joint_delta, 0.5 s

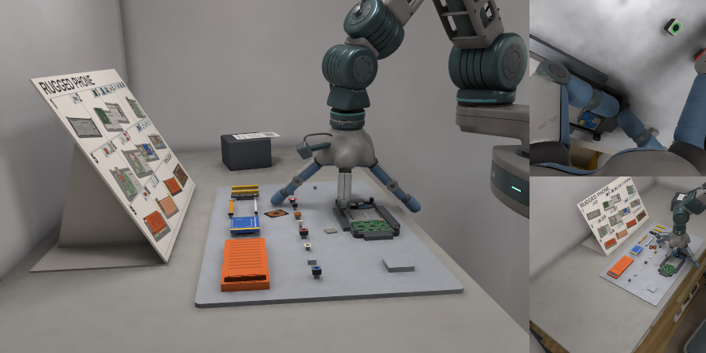R joints 53 -90 29 114 7 40 128, 460 52 -3, 3 -10 -99, -9 -99 10, 6, tips 0 -12 125, 124 0 138, 0 13 126, -125 0 138. Torso joints 536. Camera 524 933 286, 9 -97 -24, -100 -8 -4

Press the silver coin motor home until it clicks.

R497503479501505525495494t500501500i492500507m500496498r508500507
